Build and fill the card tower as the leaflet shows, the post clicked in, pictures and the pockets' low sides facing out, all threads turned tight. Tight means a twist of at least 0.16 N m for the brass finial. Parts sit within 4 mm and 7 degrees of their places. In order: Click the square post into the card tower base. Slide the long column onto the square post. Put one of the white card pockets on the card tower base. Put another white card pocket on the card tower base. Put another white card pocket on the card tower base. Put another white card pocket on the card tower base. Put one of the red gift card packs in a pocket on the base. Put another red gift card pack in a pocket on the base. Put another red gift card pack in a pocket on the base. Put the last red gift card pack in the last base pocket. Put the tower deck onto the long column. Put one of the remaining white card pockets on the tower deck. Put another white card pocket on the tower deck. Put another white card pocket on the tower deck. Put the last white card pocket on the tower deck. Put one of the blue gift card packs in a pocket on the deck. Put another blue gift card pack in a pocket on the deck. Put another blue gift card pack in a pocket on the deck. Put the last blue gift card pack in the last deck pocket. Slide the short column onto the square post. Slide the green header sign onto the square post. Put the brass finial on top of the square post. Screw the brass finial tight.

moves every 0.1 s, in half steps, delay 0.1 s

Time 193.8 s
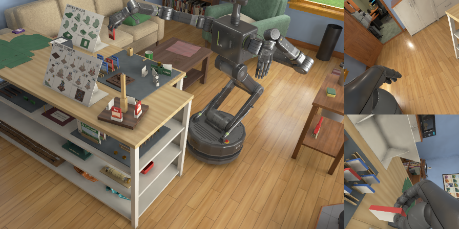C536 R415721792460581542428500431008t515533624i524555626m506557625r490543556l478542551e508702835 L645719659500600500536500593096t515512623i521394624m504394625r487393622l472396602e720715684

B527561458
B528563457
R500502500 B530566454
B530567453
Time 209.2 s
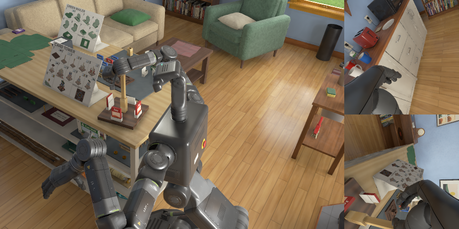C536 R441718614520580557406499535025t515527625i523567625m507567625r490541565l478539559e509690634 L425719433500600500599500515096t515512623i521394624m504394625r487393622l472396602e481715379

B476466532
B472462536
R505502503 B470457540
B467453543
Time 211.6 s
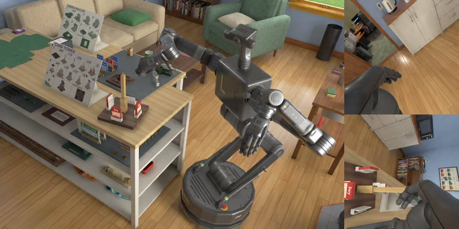C536 R479718638473580553410499456025t515527625i523567625m507567625r490541565l478539559e510690701 L600719502500600500557500582096t515512623i521394624m504394625r487393622l472396602e677715506

B485481518
B490486513
B494492508
hold
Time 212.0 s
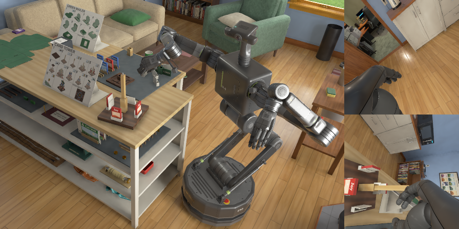C536 R481718641470580552413498451025t515527625i523567625m507567625r490541565l478539559e508690705 L609718512500600500552500585096t515512623i521394624m504394625r487393622l472396602e686715520

hold
hold
hold
hold
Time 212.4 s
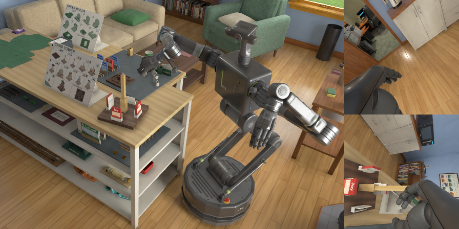C536 R481718640469580552413499451025t515527625i523567625m507567625r490541565l478539559e508690705 L610719513500600500551500586096t515512623i521394624m504394625r487393622l472396602e687715521

hold
R500508500e495516497 L500508500
R498522499e484548491 L498520499e507506508
R496540498501500498500e477578487 L496538498501500498500e514512513
R496556500e477580487 L496552500e519516520
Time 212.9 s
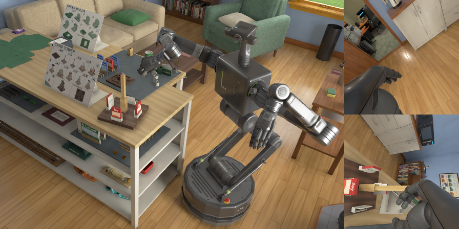C536 R481720640469580552413499450025t515527625i523567625m507567625r490541565l478539559e507694705 L610720513500600500551500586096t515512623i521394624m504394625r487393622l472396602e687715522

R497566501e483566494 L497562501e521522525
R497556501e487544499 L500554500e518522524
R499540502500500500500e491528500 L500542500e513520519
R500536500e492526498 L500536500e508520517
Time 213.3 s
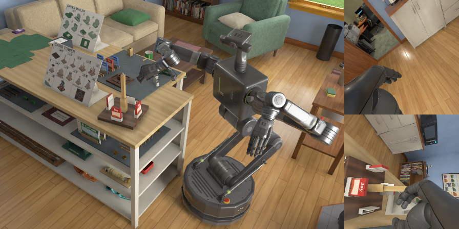C536 R480731640470580552413500451025t515527625i523567625m507567625r490541565l478539559e503707703 L609731512501600501551499586096t515512623i521394624m504394625r487393622l472396602e691719526

R500540500e492528498 L500538500e505524518
R497546501e489532499 L499544502e508524521
R499542502e491528500 L499542502e509522524
R502538501e492528498 L501540503e508520526
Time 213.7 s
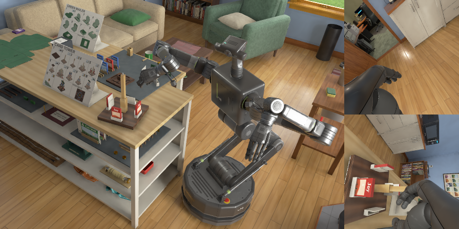C536 R480739640470580552413500450025t515527625i523567625m507567625r490541565l478539559e501713703 L609739512501600501551499586096t515512623i521394624m504394625r487393622l472396602e693724530

R502536501e492526498 L502536501e506522525
R502536501e492526498 L502536501e506520529
R501534503e493524501 L502534501e507518536
R503526503499500502500e494526499 L504528502e506520540
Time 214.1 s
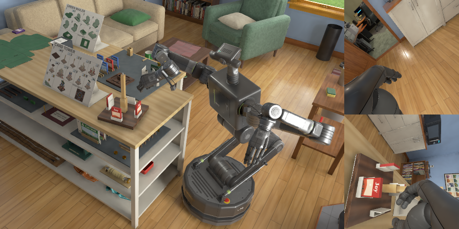C536 R480746640470580552413500450025t515527625i523567625m507567625r490541565l478539559e500719703 L609746512501600500551499586096t515512623i521394624m504394625r487393622l472396602e695728535

R503510503 L503514503499500502500e505508537
R504498502 L503502503e506498525
hold
hold
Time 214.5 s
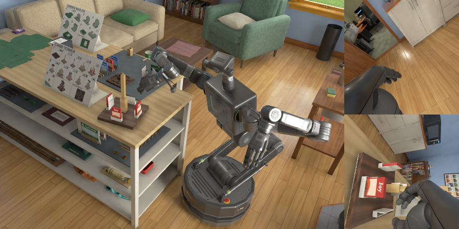C536 R480748640469580552413499450025t515527625i523567625m507567625r490541565l478539559e499722703 L609749513500600500551500586096t515512623i521394624m504394625r487393622l472396602e696730542

hold
hold
R493504510496506498500e504498511
R488504521495512497500e511490518
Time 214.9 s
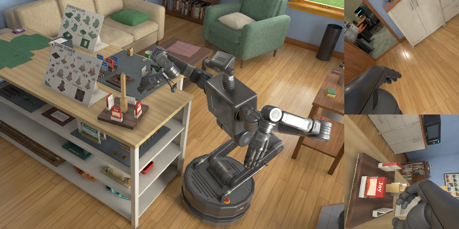C536 R481748640469580552413499450025t515527625i523567625m507567625r490541565l478539559e499722703 L610749513500600500551500586096t515512623i521394624m504394625r487393622l472396602e696729542

R480506535491520496500e516490532
R475508546487526494500e519494540
R469506554483532494500e524492544
R466506559483536494500e527490547
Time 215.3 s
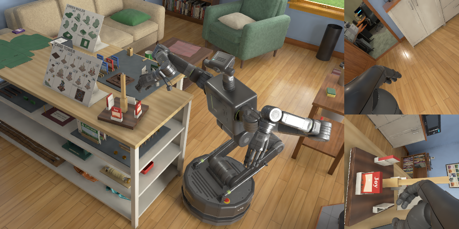C536 R477749646478584550408499461025t515527625i523567625m507567625r490541565l478539559e502721709 L610749513500600500551500586096t515512623i521394624m504394625r487393622l472396602e696729542

R465506561483536494500e531486547
R465506561480536495500e527498546
R467506562479536497500e520514542
R466508564480536500500e516524538
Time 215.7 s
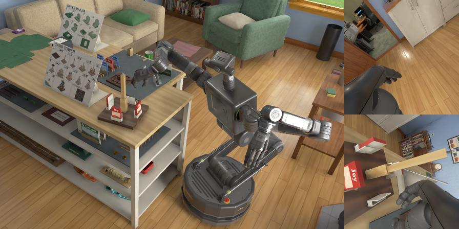C536 R472750656491589544402499482025t515527625i523567625m507567625r490541565l478539559e507719718 L610749513500600500551500586096t515512623i521394624m504394625r487393622l472396602e696729542

R466508564482536501500 L500502500
R467508562481536502500
R467506562481536502500
R467506562480536504500
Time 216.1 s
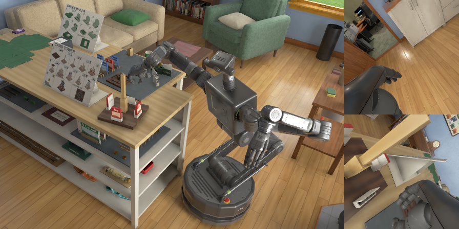C536 R465751669502595531401499510025t515527625i523567625m507567625r490541565l478539559e510724726 L610749513500600500551500586096t515512623i521394624m504394625r487393622l472396602e696729542

R467508562482536505500
R469508563484538506500
R469508563483538508500
R469508563483536508500
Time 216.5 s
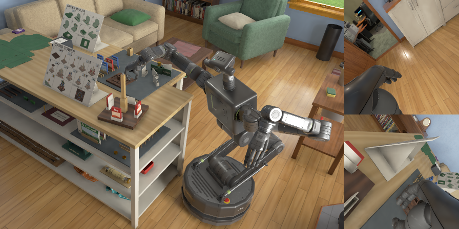C536 R458753681506598517406499535025t515527625i523567625m507567625r490541565l478539559e513729731 L610749513500600500551500586096t515512623i521394624m504394625r487393622l472396602e696729542

R470508561484536510500e520514524
R470508561484536510500
R470508561485536513500
R470508561485536513500
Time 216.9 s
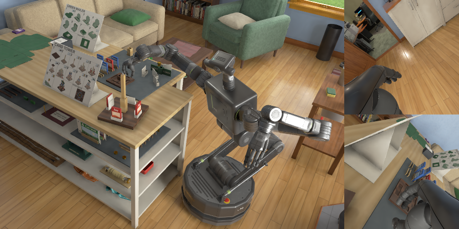C536 R452754693502600504418499558025t515527625i523567625m507567625r490541565l478539559e516733736 L610749513500600500551500586096t515512623i521394624m504394625r487393622l472396602e696729542

R471508559487536514500
R472508562487536514500
R472508560489536515500
R472508560488536517500
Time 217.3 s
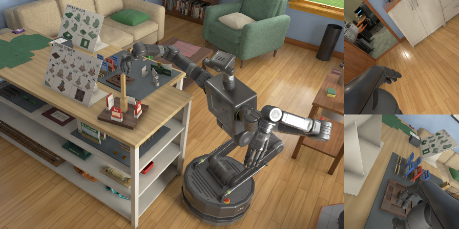C536 R446755703494600496433499574025t515527625i523567625m507567625r490541565l478539559e519736739 L610749513500600500551500586096t515512623i521394624m504394625r487393622l472396602e696729542

R471510559490538517500
R471510559492538518500
R471508557492536516500
R473508558494536517500
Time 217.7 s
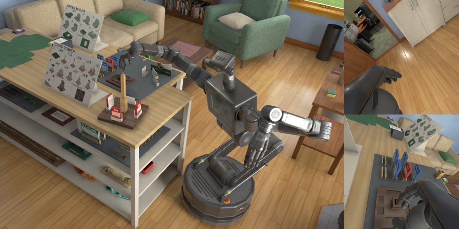C536 R440756715482598491454500589025t515527625i523567625m507567625r490541565l478539559e520739741 L610749513500600500551500586096t515512623i521394624m504394625r487393622l472396602e696729542

R473508558495536520500
R471510557495536520500
R472510556497536521500
R472508556498538519500
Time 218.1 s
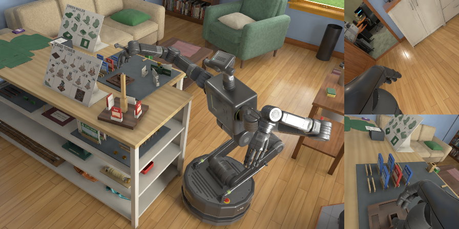C536 R433758728466594493480500598025t515527625i523567625m507567625r490541565l478539559e520740741 L610749513500600500551500586096t515512623i521394624m504394625r487393622l472396602e696729542

R472508556500538520500
R470508556500536520500
R470510555502536519500e487492485
R472510556504536520500e482490481
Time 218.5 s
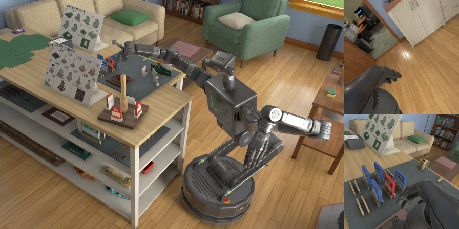C536 R427759740453588503506500600025t515527625i523567625m507567625r490541565l478539559e518740739 L610749513500600500551500586096t515512623i521394624m504394625r487393622l472396602e696729542

R471508553504538520500e480490476
R470510555506538520500e474492470
R469508554507536519500e468490465
R470508555508536517500e465488457
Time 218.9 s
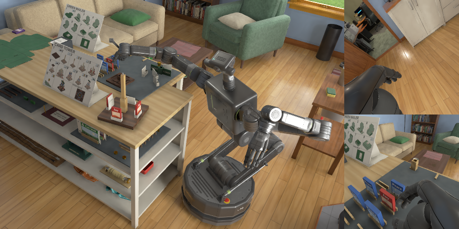C536 R421760750446582515528500596025t515527625i523567625m507567625r490541565l478539559e514738735 L610749513500600500551500586096t515512623i521394624m504394625r487393622l472396602e696729542

R473508549508534517500
R474508543509530515500
R481506533508522512500
R487504523506516507500
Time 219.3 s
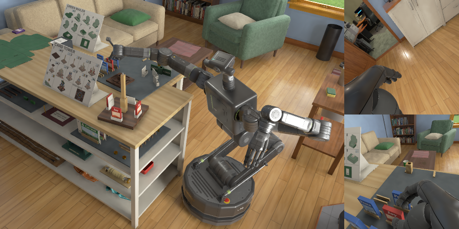C536 R414761762442574535552500586025t515527625i523567625m507567625r490541565l478539559e507737726 L610749513500600500551500586096t515512623i521394624m504394625r487393622l472396602e696729542

R495502511503510503500
R498502504
hold
hold
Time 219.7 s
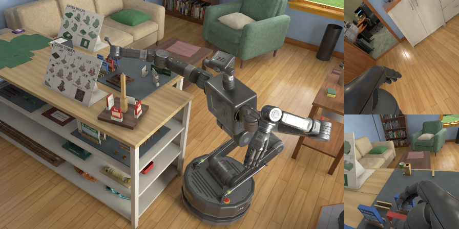C536 R413761766443571541558500581025t515527625i523567625m507567625r490541565l478539559e503737720 L610749513500600500551500586096t515512623i521394624m504394625r487393622l472396602e696729542

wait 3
R503500499
hold
R501500498
R501502498
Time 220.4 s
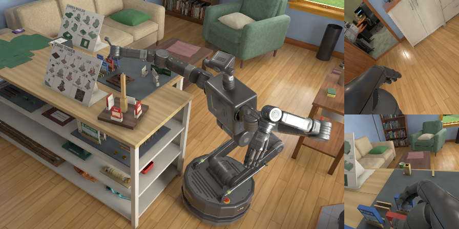C536 R413761766443571541558500581025t515527625i523567625m507567625r490541565l478539559e503737721 L610749513500600500551500586096t515512623i521394624m504394625r487393622l472396602e696729542

hold
hold
R500510500
R500520500
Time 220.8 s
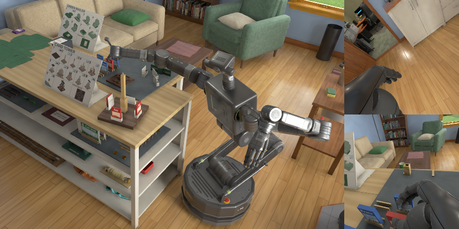C536 R413762765443571541558500581025t515527625i523567625m507567625r490541565l478539559e503737721 L610749513500600500551500586096t515512623i521394624m504394625r487393622l472396602e696729542

R502530501
R502534501
R501532498
R501526498
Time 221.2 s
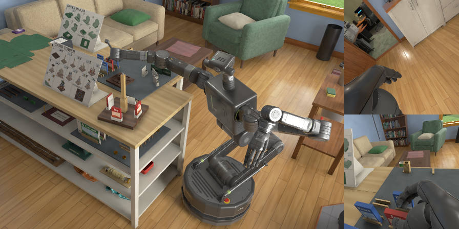C536 R413766766443571541558500581025t515527625i523567625m507567625r490541565l478539559e503739722 L610749513500600500551500586096t515512623i521394624m504394625r487393622l472396602e696729542

hold
R502506501
hold
Rt500506500i500495500m500495500
hold
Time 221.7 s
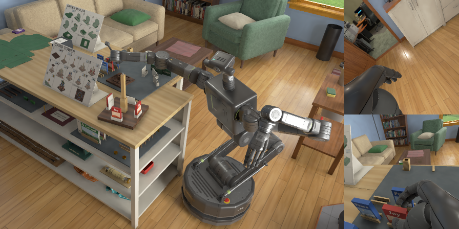C536 R413770765443571541558500581025t515527625i523567625m507567625r490541565l478539559e503741722 L610749513500600500551500586096t515512623i521394624m504394625r487393622l472396602e696729542

Rt500506500i500495500m500495500
Rt500505500i500495500m500495500
Rt500505500i500495500m500495500
Rt500505500i500495500m500494500
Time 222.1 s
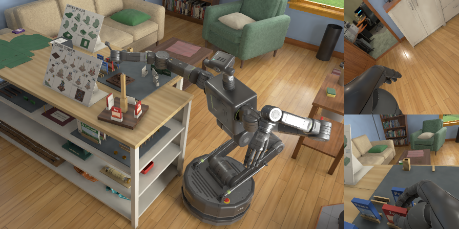C536 R413770765443571541558500581012t515534625i523561625m507560625r490541565l478539559e503741722 L610749513500600500551500586096t515512623i521394624m504394625r487393622l472396602e696729542

Rt500502499i500499499m500499499
Rt500507497i500498499m499498498
Rt501512496i499496498m499496497r500500497l501500497
Rt501513496i499494499m499494498
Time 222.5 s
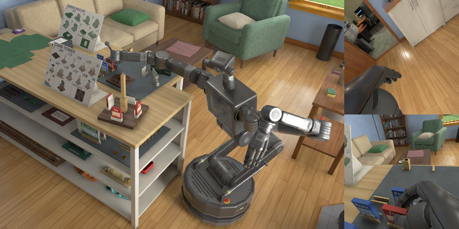C536 R413770765443571541558500581009t515534625i524559625m507559625r490541565l478539559e503740722 L610749513500600500551500586096t515512623i521394624m504394625r487393622l472396602e696729542

Ri499494498r500500497
Rr500500497l501501498
Rm500494497l501501498
Rr500500497l500500498
Rl500500498
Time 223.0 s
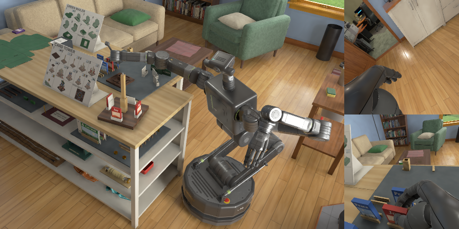C536 R413770765443571541558500581007t515536624i524558625m506558625r490541560l479540555e503740722 L610749513500600500551500586096t515512623i521394624m504394625r487393622l472396602e696729542

Rr500501497l500500498
hold
R500498500r500501498l500501498
R500484500
R501464498
R504436495502496501500r499501499l500501499
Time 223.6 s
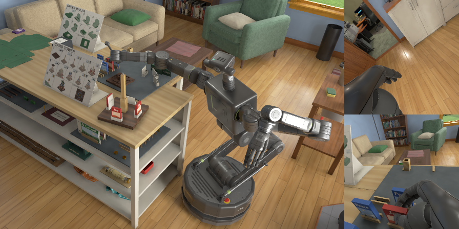C536 R413769766443571541558500581007t515536624i524558625m506558625r490542557l478541552e503740722 L610749513500600500551500586096t515512623i521394624m504394625r487393622l472396602e696729542

R506414492502492501500
R510400483502482501500
R514396474500472500500e535466538
R519406467502464501500e546474552
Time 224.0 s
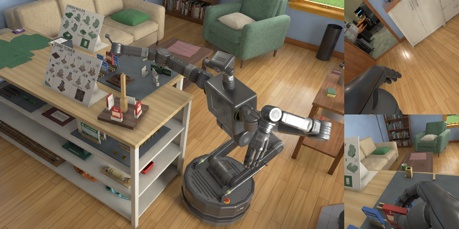C536 R413753764440571538553500585007t515536624i524558625m506558625r490542556l478542551e506735724 L610749513500600500551500586096t515512623i521394624m504394625r487393622l472396602e696729542

R521422464502462501500
R519442463502460501500
R518450462502460501500
R519458463501458503500
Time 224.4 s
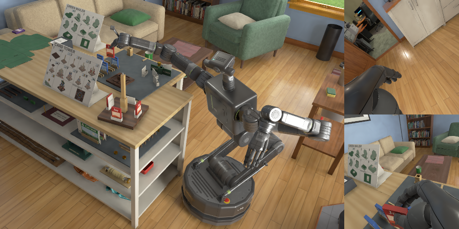C536 R417737756432570522530499595007t515536624i524558625m506558625r490542556l478542551e514732734 L610749513500600500551500586096t515512623i521394624m504394625r487393622l472396602e696730542

R520462461501458503500
R518464460502458501500
R517464459502460501500
R518466462502460501500
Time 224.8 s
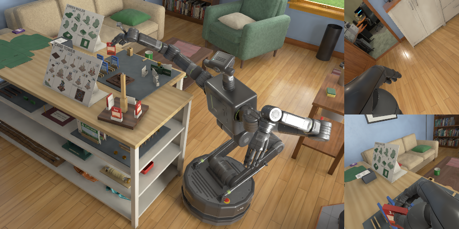C536 R421728748428569503502498600007t515536624i524558625m506558625r490542556l478542551e520736740 L610749513500600500551500586096t515512623i521394624m504394625r487393622l472396602e696730542

R518464462499458502500
R518466462499458502500
R518466462501460503500
R518466462501460503500
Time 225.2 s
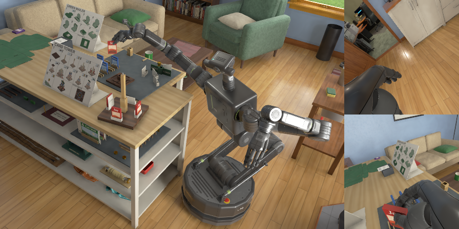C536 R424721739429569483474497597007t515536624i524558625m506558625r490542556l478542551e524738743 L610749513500600500551500586096t515512623i521394624m504394625r487393622l472396602e696730542

R516464461501458503500
R516466461500458500500
R516468461500460500500
R516470461499460502500
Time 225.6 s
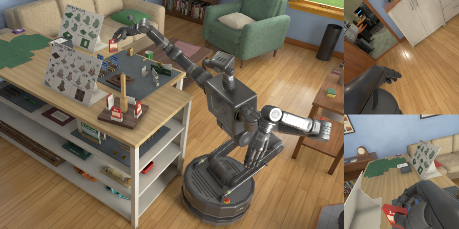C536 R427715732435568467451496587007t515536624i524558625m506558625r490542556l478542551e525738744 L610749513500600500551500586096t515512623i521394624m504394625r487393622l472396602e696730542

R516474461501458503500
R516482461499458502500
R514486460499460502500
R515492458499460502500
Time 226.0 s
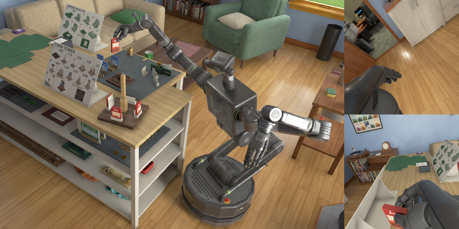C536 R431709724446568450429495570007t515536624i524558625m506558625r490542556l478542551e525737744 L610749513500600500551500586096t515512623i521394624m504394625r487393622l472396602e696730542

R514498460499460502500
R514504460499458502500
R514510460499458502500
R515516458499458502500
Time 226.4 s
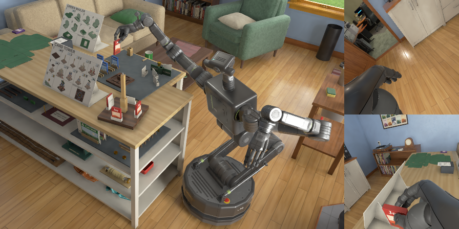C536 R434707714463567435411495545007t515536624i524558625m506558625r490542556l478542551e525737744 L610749513500600500551500586096t515512623i521394624m504394625r487393622l472396602e696730542

R512520459499460502500
R512526459499460502500
R512530459499460502500
R515536458497458501500
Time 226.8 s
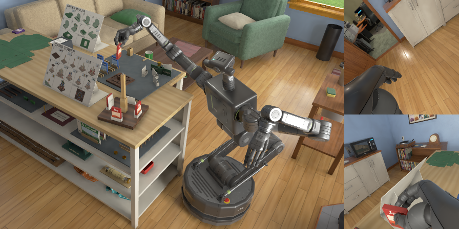C536 R438711706482566427402494518007t515536624i524558625m506558625r490542556l478542551e524738744 L610749513500600500551500586096t515512623i521394624m504394625r487393622l472396602e696730542

R513540458497458501500
R513544458498460499500
R513546458500460500500
R514546456499458502500
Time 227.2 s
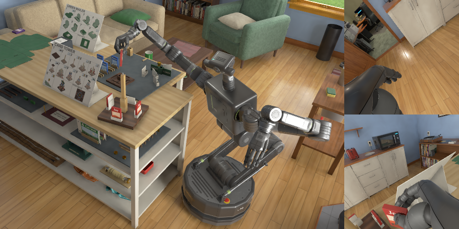C536 R441718697503565424401493490007t515536624i524558625m506558625r490542556l478542551e524740744 L610749513500600500551500586096t515512623i521394624m504394625r487393622l472396602e696730542

R514544456497458501500
R514544456498460499500
R514544456498460499500
R514546456497460501500
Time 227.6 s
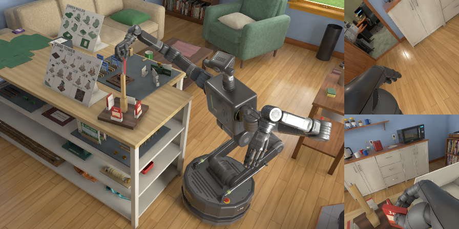C536 R445727689524565427407492463007t515536624i524558625m506558625r490542556l478542551e521740741 L610749513500600500551500586096t515512623i521394624m504394625r487393622l472396602e696730542

R512546455497458501500
R512546455498458499500
R513544453500460500500
R515546454500460500500
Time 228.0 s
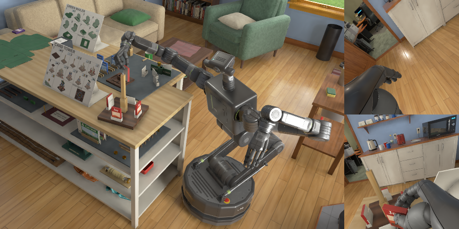C536 R448736680543564436422491438007t515536624i524558625m506558625r490542556l478542551e515740736 L610749513500600500551500586096t515512623i521394624m504394625r487393622l472396602e696730542

R516546455498460499500
R515548454498458499500
R515548454498460499500
R514548456498462499500
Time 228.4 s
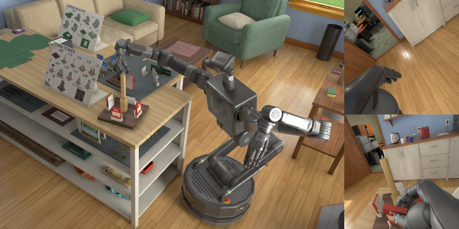C536 R452744672559563450442491419007t515536624i524558625m506558625r490542556l478542551e508740728 L610749513500600500551500586096t515512623i521394624m504394625r487393622l472396602e696730542

R513546462498468499500
R510542474500476500500
R506536483500484500500
R503522493
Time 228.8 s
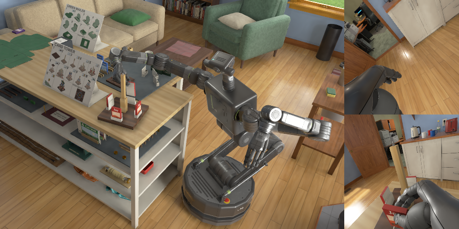C536 R454753665569562464461490408007t515536624i524558625m506558625r490542556l478542551e502743720 L610749513500600500551500586096t515512623i521394624m504394625r487393622l472396602e696730542

hold
hold
hold
hold
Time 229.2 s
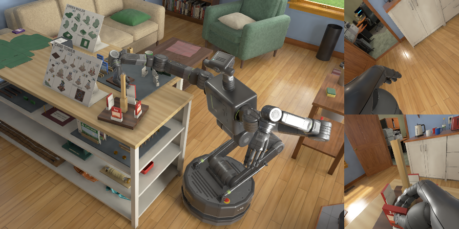C536 R455756664571562466464490407007t515536624i524558625m506558625r490542556l478542551e501744719 L610749513500600500551500586096t515512623i521394624m504394625r487393622l472396602e696730542

R498502499
R498506495498498499500
R497508492496498498500
R497510492495498497500i499493498m500495498r500501500
R496512494
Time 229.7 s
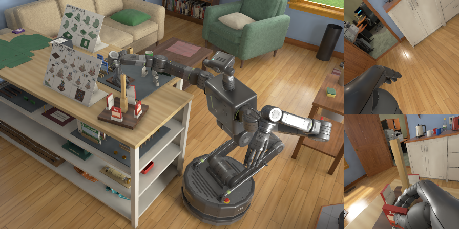C536 R454757663571561466465489407007t515536624i524558625m506558625r490542556l478542551e500744717 L610749513500600500551500586096t515512623i521394624m504394625r487393622l472396602e696730542

R498514495
R499514497
R500512500
R500514500
